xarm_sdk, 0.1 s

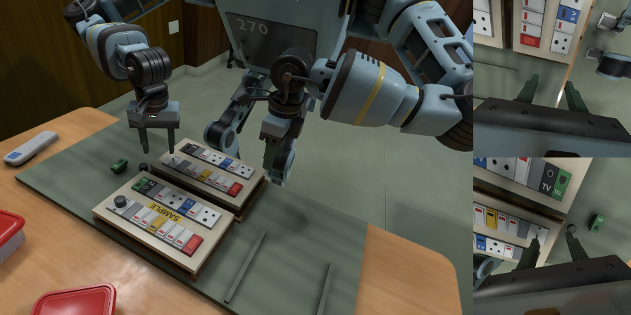R 469 -120 104, 0 1 -100, 56 -83 -1, 52. L 388 153 145, 0 0 -100, -100 0 0, 52. Base. Camera 869 272 519, -72 -31 -62, -47 88 9
right.set_servo_cartesian([469.4, -120.2, 103.7, -179.6, -0.2, 34.2])
right.set_gripper_position(400)
left.set_servo_cartesian([388.3, 153.0, 144.6, 179.8, 0.0, -90.2])
left.set_gripper_position(400)
base.move(0.0, 0.0, 0.0)

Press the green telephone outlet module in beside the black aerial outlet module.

right.set_servo_cartesian([483.4, -146.6, 103.0, -179.7, -0.2, 10.1])
left.set_servo_cartesian([388.4, 153.2, 144.2, 179.8, 0.0, -90.2])
